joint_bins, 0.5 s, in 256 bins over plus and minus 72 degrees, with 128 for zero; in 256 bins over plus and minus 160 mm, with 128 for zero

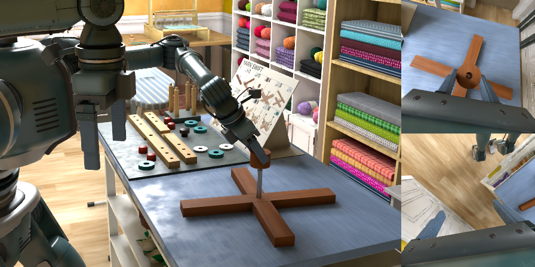R joints -8 126 29 109 -50 94 -147, 353 -326 360, 0 0 -100, 0 100 0, 110. L joints 94 42 -101 105 -124 83 95, 552 227 148, 50 27 -82, 47 -88 0, 49. Torso joints 396. Base. Camera 614 -1028 634, -16 93 -33, 99 17 0

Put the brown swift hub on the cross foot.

128 128 128 128 128 128 128 255 127 128 128 128 127 127 129 92 128 128 128 128
